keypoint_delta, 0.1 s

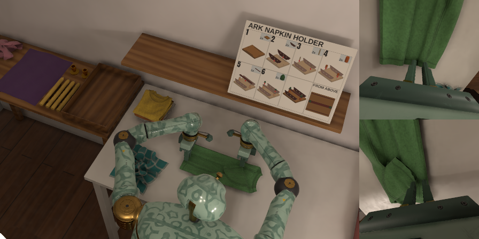R 289 1612 1043, -5 99 -13, 38 14 92, 16. L 43 1617 1077, -7 98 -18, -37 -19 -91, 16. Base. Camera 1648, 0 78 62, 100 -1 0

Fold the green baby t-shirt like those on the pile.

R500497499508505520509499521 L498495498511508523511500524 B500500500
